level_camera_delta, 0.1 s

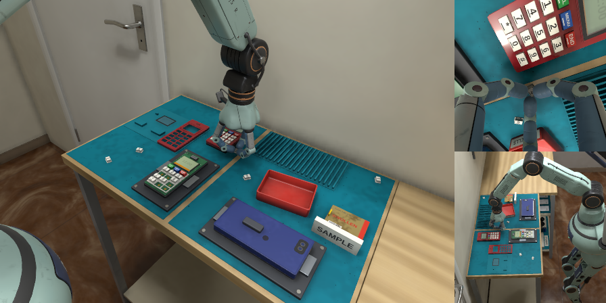R 43 453 589, 0 100 0, 100 0 3, 9, tips 0 -12 132, 11 6 132, -11 6 133. Base. Camera 471, 2 61 79, 100 -4 0

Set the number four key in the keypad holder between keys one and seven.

R481478489500501500491t500504497i494497496m507496495 B500500500
